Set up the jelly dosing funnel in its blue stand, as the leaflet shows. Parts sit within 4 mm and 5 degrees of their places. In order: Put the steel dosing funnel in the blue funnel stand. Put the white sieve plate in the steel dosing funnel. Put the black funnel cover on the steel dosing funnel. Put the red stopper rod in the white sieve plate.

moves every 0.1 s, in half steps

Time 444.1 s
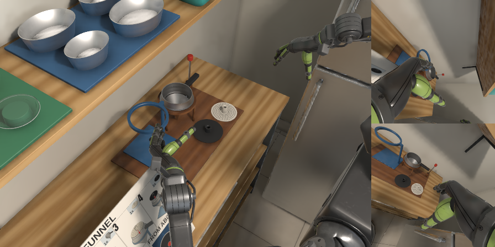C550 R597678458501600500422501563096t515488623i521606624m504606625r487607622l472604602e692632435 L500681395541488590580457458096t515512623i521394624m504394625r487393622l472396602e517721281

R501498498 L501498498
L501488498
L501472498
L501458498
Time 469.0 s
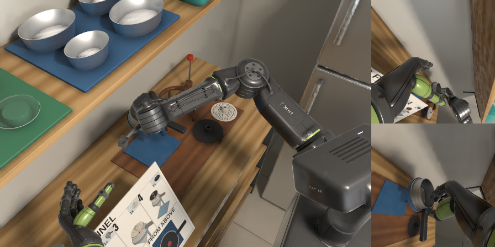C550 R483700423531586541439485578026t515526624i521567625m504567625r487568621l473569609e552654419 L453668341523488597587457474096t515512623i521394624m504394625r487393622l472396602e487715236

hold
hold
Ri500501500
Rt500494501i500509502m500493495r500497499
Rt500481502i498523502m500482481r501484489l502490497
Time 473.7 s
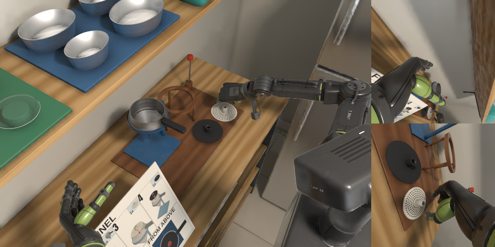C550 R553747486503586552400500506028t515517624i515577625m506543574r490540566l478539560e642683432 L454668341523488597587457474096t515512623i521394624m504394625r487393622l472396602e487715236

R497542501
R499540502t500504500i500495500
R500534500t500503500i500495500
R501526498t500503500
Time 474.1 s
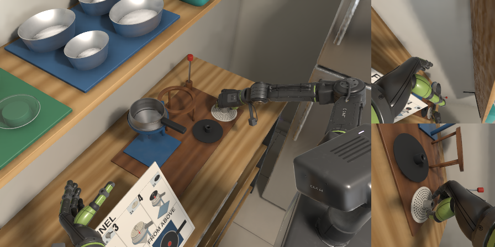C550 R552756487503586552400500505020t515522624i515571625m506543574r490540566l478539560e639683434 L454668341523488597587457474096t515512623i521394624m504394625r487393622l472396602e487715236

R501514498t500503500i500495500
Rt500504500i500495500
Ri500495500
R502498496t500504500i500495500
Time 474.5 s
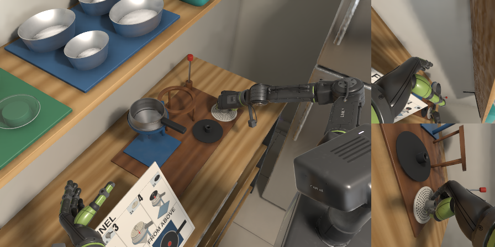C550 R552758487503586552400500505014t515526624i516566625m506543574r490540566l478539560e638683435 L454668341523488597587457474096t515512623i521394624m504394625r487393622l472396602e487715236

Rt500504500i500495500
Rt500504500i500495500
R501496498t499504500i500495500
Rt499500500i500498500
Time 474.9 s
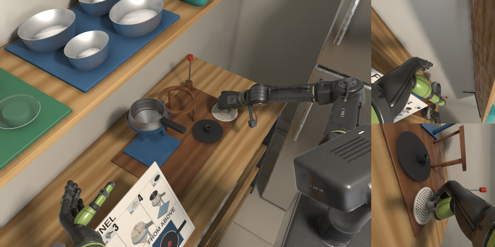C550 R552758487503586552400500505009t515529625i515562626m506543574r490540566l478539560e638683435 L454668341523488597587457474096t515512623i521394624m504394625r487393622l472396602e487715236

Rt500505499i501494498m500500499r500500499l501500499
Rt501510497i501490496m500500497r500500497l501500497
Rt502513496i502488495
Ri502489496m500500497r500500497l501500497
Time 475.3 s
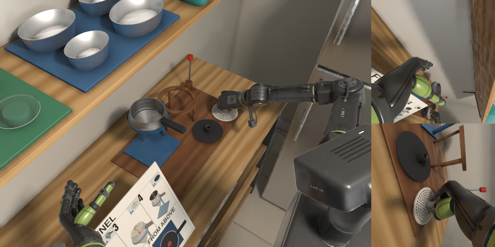C550 R552758487503586552400500505007t515529624i516560625m506544572r490540564l479539557e638683435 L454668341523488597587457474096t515512623i521394624m504394625r487393622l472396602e487715236

R501492498t501514496i502488496m500500497r500500497l500500498
R500474496m500500497r500500497l500500498
R498450492500498500500t501514496i502487496m500500497r500500497l500500498
R489428483500496500500m500500497r500500497l500501498
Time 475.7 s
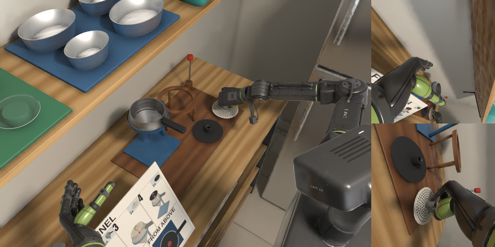C550 R552751486502586552400500505007t515530624i516560625m506544568r490540560l479540555e640683434 L454668341523488597587457474096t515512623i521394624m504394625r487393622l472396602e487715236

R479414471500492500500t502515496m500500497l500501498
R472408460500488500500t502516496i502485495m500500497r500501498l500501498
R467410455500486500500t502517495i502484494m500500497l500501498
R466412453500484500500r500501498
